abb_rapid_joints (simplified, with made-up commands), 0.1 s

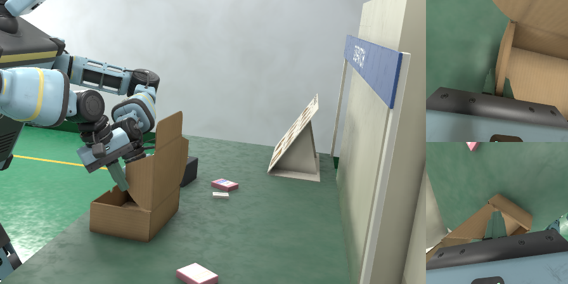R joints 132 49 -114 114 -98 50 -60, 531 -171 152, 36 30 -88, -69 -55 -47, 0. L joints 106 29 -105 110 46 -74 92, 517 97 24, 48 0 -88, -1 -100 -1, 9. Torso joints 418. Base. Camera 961 -1236 552, -20 95 -24, 97 23 9
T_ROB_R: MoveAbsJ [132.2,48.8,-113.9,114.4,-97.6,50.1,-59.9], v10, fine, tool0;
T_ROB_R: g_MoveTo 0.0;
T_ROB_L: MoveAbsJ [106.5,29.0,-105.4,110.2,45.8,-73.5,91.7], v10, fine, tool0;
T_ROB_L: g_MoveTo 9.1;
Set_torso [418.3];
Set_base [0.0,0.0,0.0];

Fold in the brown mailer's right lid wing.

T_ROB_R: MoveAbsJ [132.4,43.6,-113.7,113.5,-98.5,49.9,-55.1], v300, fine, tool0;
T_ROB_L: MoveAbsJ [106.1,28.9,-106.0,110.0,44.4,-73.0,91.6], v40, fine, tool0;
T_ROB_L: g_MoveTo 4.3;
Set_base [0.0,-0.2,0.0];
